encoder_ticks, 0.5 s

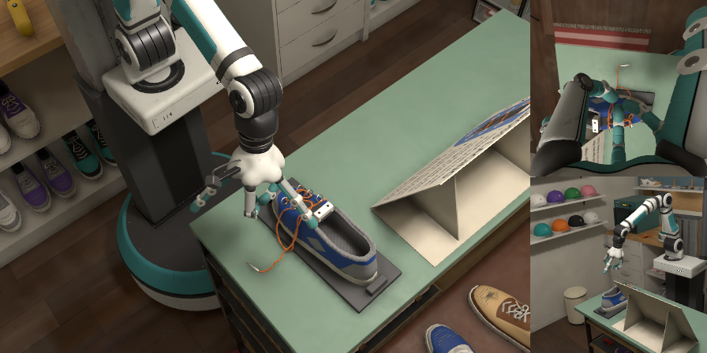R joints 6 11 103 -15 57 -126, 587 -107 194, 15 -24 -96, -59 76 -28, 12, tips 0 -14 132, 111 -36 131, 8 11 131, -8 12 132, -112 -36 130. Torso joints 614. Base. Camera 1087 -420 1114, -48 33 -81, 66 75 -8
2111,2170,3217,1873,2700,613,12,0,-14,132,111,-36,131,8,11,131,-8,12,132,-112,-36,130,614,0,0,2048

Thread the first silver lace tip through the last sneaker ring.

1910,2186,3245,1701,2720,674,13,0,-15,132,113,-37,129,8,11,132,-8,12,133,-113,-37,129,614,0,0,2048
